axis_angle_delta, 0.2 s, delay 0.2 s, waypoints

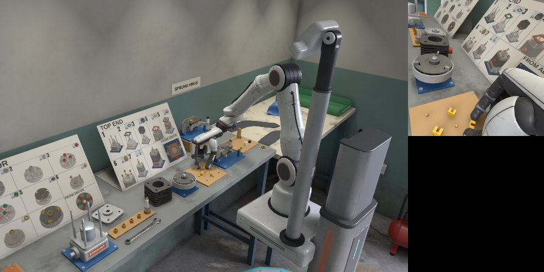R 507 67 32, -24 25 -94, 63 78 5, 7, tips 21 46 176, 22 86 178, 9 62 106, -14 58 94, -30 55 85. Base. Camera -522 1084 875, 64 -63 -43, -68 -73 5

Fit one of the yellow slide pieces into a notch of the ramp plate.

position: 0.0 0.0 0.0; rotation: -0.05 0.65 0.76 0.8; gripper: 0.4; thumb: 0.0 0.3 0.0; index: 0.0 -0.2 0.0; middle: -0.1 0.0 0.0; ring: 0.0 0.0 0.0; little: 0.1 0.0 0.1
base: 0.0 0.0 0.0
